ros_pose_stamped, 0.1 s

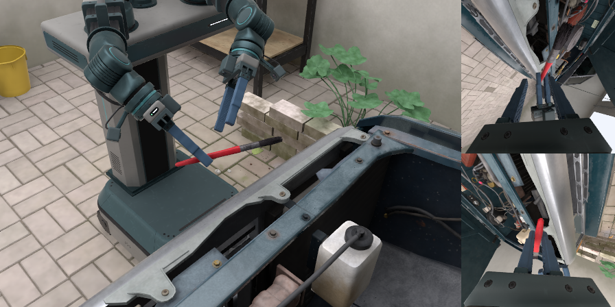R 631 -346 984, 71 31 -64, -70 45 -55, 13. L 600 -263 1014, 39 -76 -52, 70 -11 70, 44. Camera 1111 -755 1497, -56 55 -62, 70 71 0
right_pose: {position: {x: 0.6310, y: -0.3462, z: 0.9844}, orientation: {x: -0.517, y: 0.743, z: -0.083, w: 0.417}}
right_gripper: {position: 0.0132}
left_pose: {position: {x: 0.6002, y: -0.2628, z: 1.0137}, orientation: {x: 0.745, y: 0.451, z: -0.034, w: 0.491}}
left_gripper: {position: 0.0440}

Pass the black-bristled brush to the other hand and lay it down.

right_pose: {position: {x: 0.6215, y: -0.3398, z: 0.9847}, orientation: {x: -0.579, y: 0.693, z: -0.090, w: 0.420}}
right_gripper: {position: 0.0000}
left_pose: {position: {x: 0.6069, y: -0.2691, z: 1.0142}, orientation: {x: 0.751, y: 0.440, z: -0.030, w: 0.492}}
